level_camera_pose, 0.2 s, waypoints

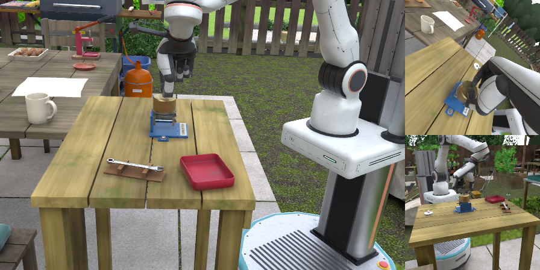R -82 368 1097, -1 100 -1, -15 0 99, 3, tips 24 49 155, 25 84 156, 9 61 105, -14 57 94, -30 56 85. Base. Camera 477, 2 40 91, 100 -6 0
R479592524499600499485500599003t500500500i500500500m500500500r500500500l500500500 B500500500

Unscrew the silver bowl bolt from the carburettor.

R480592524500600500527500596003i500499500m500501500r500500499
